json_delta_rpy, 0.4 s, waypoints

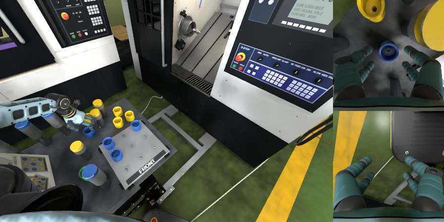R 87 -234 509, 0 0 -100, 0 100 0, 63, tips 19 -40 131, 19 40 131, -19 40 131, -19 -40 131. L 399 578 900, 14 6 -99, 36 -93 0, 60, tips 19 38 131, 19 -38 131, -19 -38 131, -19 38 131. Base. Head 17 49. Camera 126 25 1508, 63 19 -75, 30 -96 0

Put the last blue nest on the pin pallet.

{"right": {"position": {"x": 0.1, "y": 0.0, "z": 0.0}, "rotation": {"roll": -0.1, "pitch": -0.1, "yaw": 0.0}, "thumb": {"thumb_x": 0.0, "thumb_y": 0.6, "thumb_z": 0.3}, "index": {"index_x": 0.0, "index_y": 0.0, "index_z": 0.1}, "middle": {"middle_x": 0.0, "middle_y": 0.0, "middle_z": 0.1}, "ring": {"ring_x": 0.0, "ring_y": 0.0, "ring_z": 0.2}}, "left": {"position": {"x": 0.1, "y": -1.0, "z": -50.0}, "rotation": {"roll": -0.2, "pitch": 0.1, "yaw": 0.0}, "grip": 0.54, "thumb": {"thumb_x": 0.0, "thumb_y": 1.0, "thumb_z": 0.0}, "index": {"index_x": 0.0, "index_y": -0.2, "index_z": 0.0}, "middle": {"middle_x": 0.0, "middle_y": 0.3, "middle_z": 0.0}, "ring": {"ring_x": 0.0, "ring_y": 0.6, "ring_z": 0.0}}, "base": {"forward": 0.0, "left": -0.1, "turn_left": 0.0}}
